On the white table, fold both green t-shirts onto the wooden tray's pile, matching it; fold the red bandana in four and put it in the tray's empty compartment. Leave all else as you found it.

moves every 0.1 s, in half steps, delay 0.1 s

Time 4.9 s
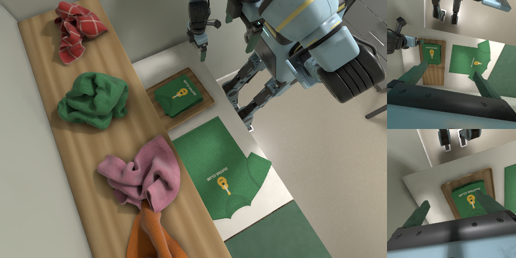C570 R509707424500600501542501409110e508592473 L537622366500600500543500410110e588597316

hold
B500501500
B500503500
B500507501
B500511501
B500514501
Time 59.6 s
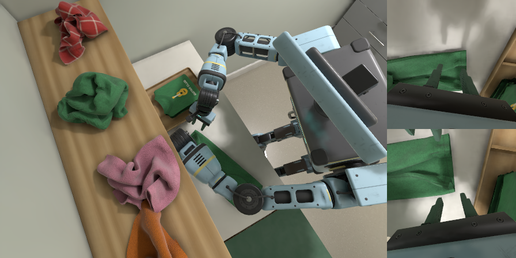C570 R510744342485597483419498559042e542694425 L493744310504600504449499586042e549684256

R498524475496512498500 L487526514499466497500
R498524477497512501500 L489526515499468497500
R498518481497508501500 L492522512501474498500
R498512486498506499500 L496514509500482500500
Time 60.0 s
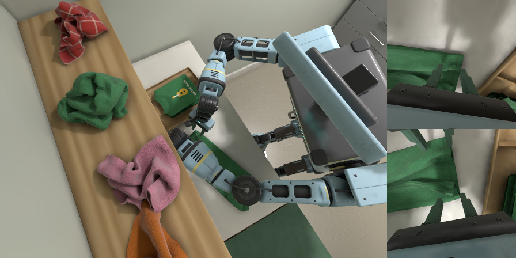C570 R510749337484597483425499566042e541697421 L490749313505600505430500571042e549687263

R499506493 L497506505500492500500
hold
hold
hold
R503506499 L502506496
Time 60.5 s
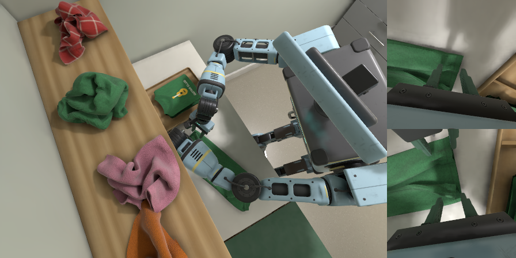C570 R510750336484597482426500567042e541698419 L490750313505600505426500567042e549688266

R504514500 L501514494
R505522498 L502522490
R505524498 L502526490
R505520498 L502522490
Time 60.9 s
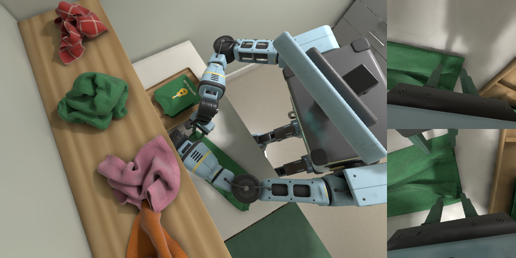C570 R510753335484597482426500567042e541700419 L490753312505600505426500567042e549689265

R505514498 L503514495
L501506498
hold
hold
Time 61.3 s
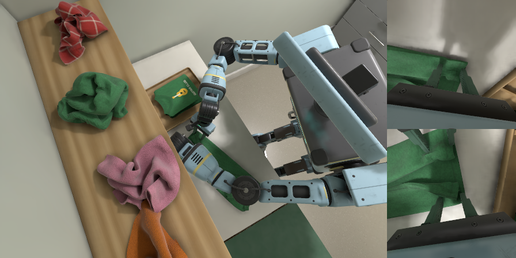C570 R511756335484597482426500567042e542701419 L490756311505600505426500567042e550691264

hold
R498502499 L500502500
R498504499 L500504500
R500506500 L500506500
R500506500 L502508501
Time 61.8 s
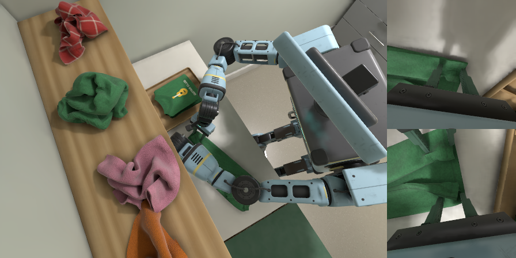C570 R511757335484597482426500567042e542702419 L490757311505600505426500567042e550691264

R498506499 L502508501
R499506497 L500508500
R499506497
R498508499
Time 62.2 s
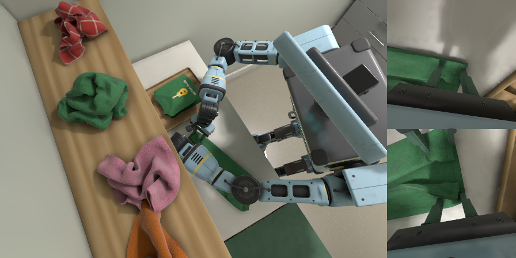C570 R511758335484597482426500567042e542702419 L490758311505600505426500567042e550692264

R498508499
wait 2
R498506499500500500491 L500506500500500500491
hold
R500506500500500500491 L500506500500500500491
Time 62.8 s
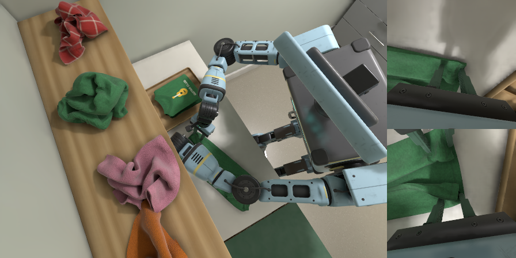C570 R511758335484597482426500567033e542702418 L490758311504600505426500567034e550692264

hold
R499508502500500500491 L500508500500500500491
hold
R499506502500500500491 L501506498501500498492
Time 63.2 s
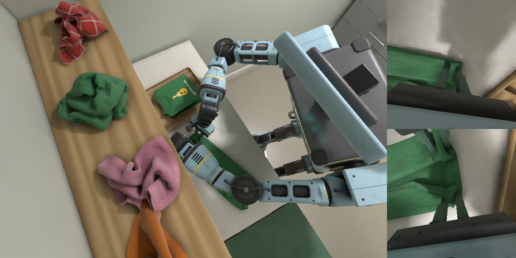C570 R511758335484597482426500567020e542702418 L490758311504600505426500567019e550692264

hold
R497508501502500501495 L500508500500498500495
hold
R500508500501500498497 L501506498500500500497
